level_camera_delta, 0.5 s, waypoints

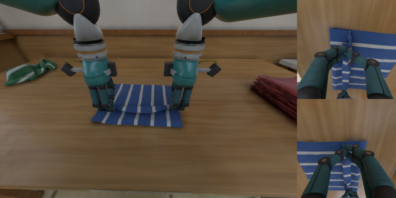R 84 217 229, 0 100 0, 0 0 -100, 0, tips 0 -5 146, 12 4 147, -12 3 147. L -122 218 231, 0 100 0, 2 0 100, 0, tips 0 7 142, 12 -7 144, -12 -10 145. Base. Head 0 40. Camera 1055, 0 64 77, 100 0 0

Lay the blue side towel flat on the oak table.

R500508502500500500500t500529482i500478488m500478487 L500508502500500500500t500482490i500513494m500517492 B500500500
